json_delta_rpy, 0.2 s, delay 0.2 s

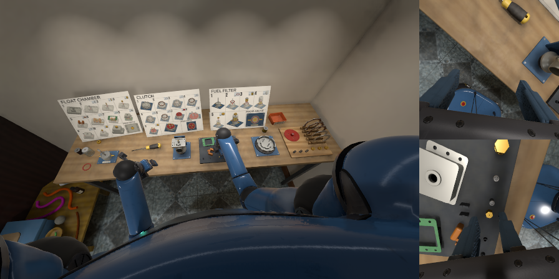R 478 -164 58, 0 1 -100, -98 -21 0, 32. L 418 250 174, 37 4 -93, 40 -91 13, 94. Base. Camera 98 -15 864, 53 -11 -84, -21 -98 0

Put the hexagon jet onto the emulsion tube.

{}
